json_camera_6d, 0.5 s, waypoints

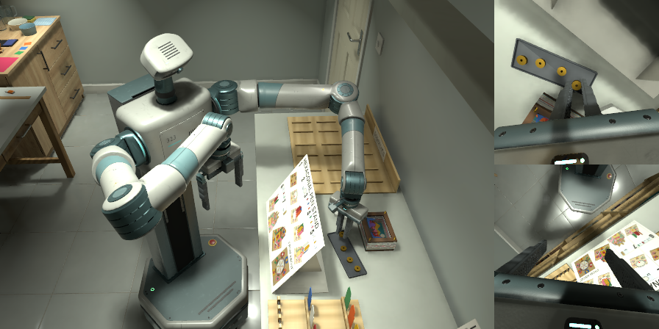R -76 91 1237, 2 75 67, 71 -48 52, 128. L 354 253 1465, 2 74 67, -71 -46 53, 20. Base. Camera 1227, -3 -75 -67
{"right": {"position": [-0.076, 0.091, 1.237], "rotation": [-0.709, -0.458, 0.536, 0.705, -0.484, 0.518], "gripper": 0.128}, "left": {"position": [0.354, 0.253, 1.465], "rotation": [-0.702, 0.488, -0.519, -0.712, -0.457, 0.533], "gripper": 0.020}, "base": [0.000, 0.000, 0.000]}

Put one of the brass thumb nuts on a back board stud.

{"right": {"position": [-0.076, 0.091, 1.237], "rotation": [-0.709, -0.459, 0.536, 0.705, -0.485, 0.517], "gripper": 0.128}, "left": {"position": [0.390, 0.203, 1.451], "rotation": [-0.568, 0.560, -0.604, -0.823, -0.367, 0.434], "gripper": 0.017}, "base": [0.000, 0.000, 0.000]}
